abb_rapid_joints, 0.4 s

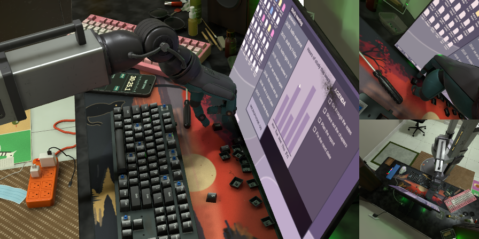R joints -60 91 132 -13 -57 12, 434 608 27, 7 -8 -99, 65 76 -1, 10, tips 15 27 122, 15 68 123, 6 36 87, -9 31 79, -18 32 70. Torso joints 441. Camera 901 -121 739, -47 61 -63, 81 58 -4
MoveAbsJ [-59.6,91.5,132.3,-12.8,-56.8,12.1], vmax, fine, tool0;
g_MoveTo 9.7;
Set_thumb [14.8,27.4,121.9];
Set_index [15.1,67.9,122.8];
Set_middle [6.0,36.4,87.1];
Set_ring [-8.8,31.2,78.5];
Set_little [-18.1,31.9,70.4];
Set_torso [441.0];

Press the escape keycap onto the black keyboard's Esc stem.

MoveAbsJ [-59.5,90.9,136.5,-12.5,-57.3,11.9], vmax, fine, tool0;
g_MoveTo 10.0;
Set_thumb [14.9,27.4,121.9];
Set_index [14.6,68.4,122.4];
Set_middle [5.9,36.9,86.9];
Set_ring [-8.8,31.0,78.0];
Set_little [-17.6,32.2,71.0];
